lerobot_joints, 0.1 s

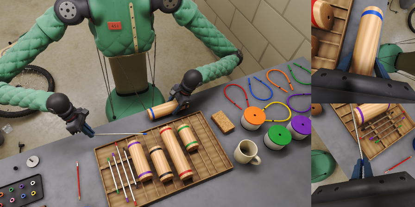R joints 38 61 -38 131 -109 76 -23, 629 -236 944, 32 40 -86, 94 -23 24, 7. L joints 21 46 -27 136 -110 93 -20, 529 167 878, 7 -45 -89, -99 -17 0, 60. Torso joints 647. Camera 1159 -36 1915, -54 10 -84, 21 98 -1
{"right_j1.pos": 37.6, "right_j2.pos": 60.8, "right_j3.pos": -38.2, "right_j4.pos": 131.3, "right_j5.pos": -108.5, "right_j6.pos": 76.2, "right_j7.pos": -22.6, "right_grip.pos": 6, "left_j1.pos": 20.7, "left_j2.pos": 46.2, "left_j3.pos": -27.1, "left_j4.pos": 136.5, "left_j5.pos": -109.9, "left_j6.pos": 92.9, "left_j7.pos": -20.2, "left_grip.pos": 54, "t1.pos": 646.7}

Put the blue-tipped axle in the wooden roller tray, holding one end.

{"right_j1.pos": 37.7, "right_j2.pos": 59.0, "right_j3.pos": -38.1, "right_j4.pos": 131.1, "right_j5.pos": -112.3, "right_j6.pos": 77.8, "right_j7.pos": -12.0, "right_grip.pos": 0, "left_j1.pos": 20.7, "left_j2.pos": 46.3, "left_j3.pos": -27.2, "left_j4.pos": 136.5, "left_j5.pos": -110.0, "left_j6.pos": 93.0, "left_j7.pos": -20.1, "left_grip.pos": 45, "t1.pos": 646.7}
